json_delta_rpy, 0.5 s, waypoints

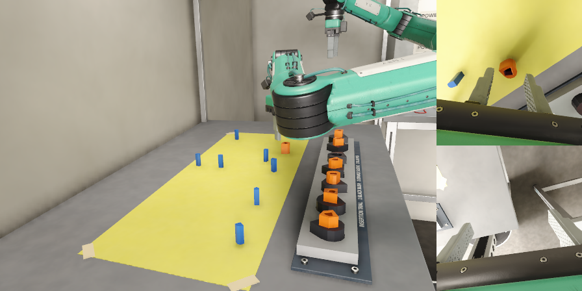R 480 -346 266, 0 0 -100, 0 -100 0, 110. L 550 72 57, 0 0 -100, -70 -71 0, 44. Base. Camera 309 1012 326, 43 -86 -29, -90 -43 -5

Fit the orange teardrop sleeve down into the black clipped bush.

{"right": {"position": {"x": 0.3, "y": 0.0, "z": 0.1}, "rotation": {"roll": -0.1, "pitch": 0.0, "yaw": 0.0}}, "left": {"position": {"x": 2.0, "y": 1.0, "z": -26.9}, "rotation": {"roll": -0.1, "pitch": 0.0, "yaw": 1.8}}, "base": {"forward": -0.1, "left": -0.1, "turn_left": 0.0}}
